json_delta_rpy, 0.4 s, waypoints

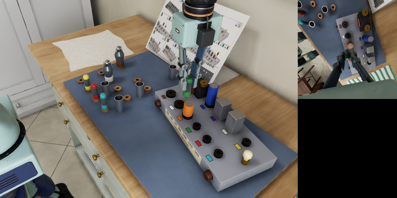R 506 -163 211, 0 1 -100, 98 -21 -1, 19. Base. Camera 117 -523 600, 44 61 -66, 81 -59 0

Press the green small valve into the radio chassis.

{"arm": {"position": {"x": 6.8, "y": -43.7, "z": -37.4}, "rotation": {"roll": -0.3, "pitch": -0.3, "yaw": -0.1}, "grip": 0.00}}
